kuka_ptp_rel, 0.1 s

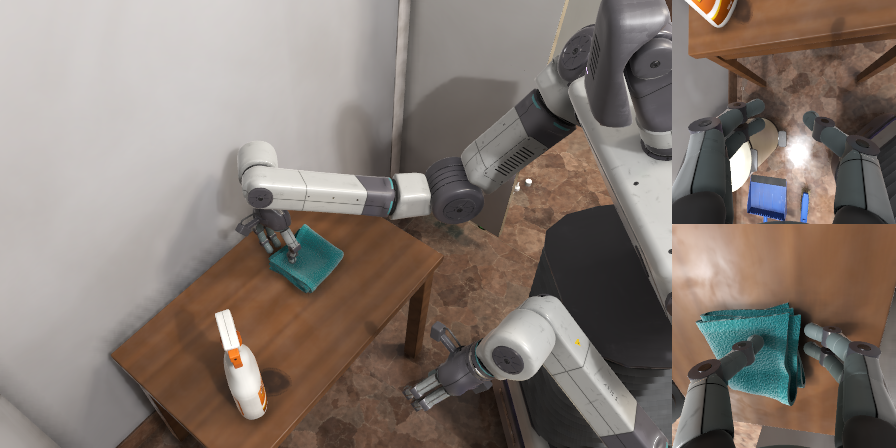R joints 62 -2 -1 72 8 -110 53, 736 -267 482, -9 15 -98, 65 -74 -17, 45, tips 0 -32 146, 12 30 147, -12 30 147. L joints 17 22 -44 144 -7 -93 86, 494 104 570, 46 -18 -87, -72 -65 -25, 42, tips 0 30 145, 12 -29 147, -12 -29 147. Torso joints 17. Camera 647 531 1567, -2 -62 -78, -100 8 -3

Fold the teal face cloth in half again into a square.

R: PTP_REL {A1 0.14, A2 0.02, A3 0.05, A4 -0.62, A5 0.19, A6 0.09, A7 -0.03}
R: GRIP(50.4)
L: GRIP(41.7)
